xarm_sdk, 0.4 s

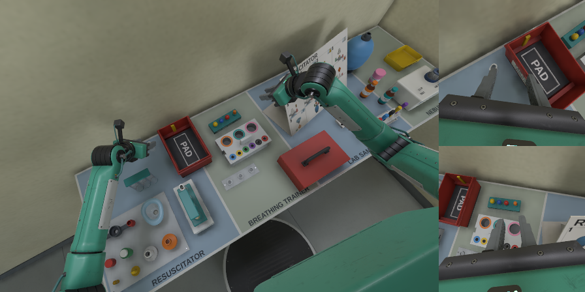R 612 -151 291, 58 30 -76, 46 -89 0, 25. L 680 319 171, 48 -37 -79, -58 -81 2, 52. Base. Camera 234 160 895, 39 -12 -91, -40 -92 -5
right.set_servo_cartesian([611.6, -151.3, 291.2, 179.7, -40.4, 27.8])
right.set_gripper_position(193)
left.set_servo_cartesian([679.6, 318.7, 171.4, 178.6, -37.4, -34.8])
left.set_gripper_position(402)
base.move(0.0, 0.0, 0.0)

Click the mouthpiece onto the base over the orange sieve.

right.set_servo_cartesian([587.2, -163.3, 331.3, 179.9, -40.2, 27.8])
left.set_servo_cartesian([712.0, 335.2, 99.9, 180.2, -34.8, -36.3])
base.move(0.1, -0.1, 0.0)
